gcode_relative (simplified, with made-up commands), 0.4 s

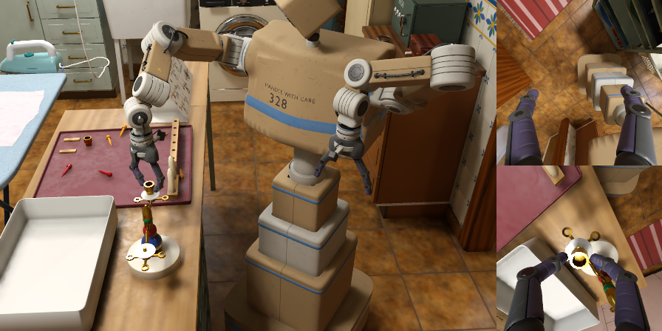R 495 -255 985, 0 0 -100, 2 100 0, 35, tips 0 -26 146, 0 25 146. L 261 229 1040, 0 0 -100, 0 -100 0, 126, tips 0 75 146, 0 -74 147. Base. Camera 1329 634 1894, -68 -45 -58, -54 84 -1

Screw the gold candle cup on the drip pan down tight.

T1 G91 G1 X-0.1 Y0.1 Z-0.1 A0.2 B0.1 C46.7 S35.1
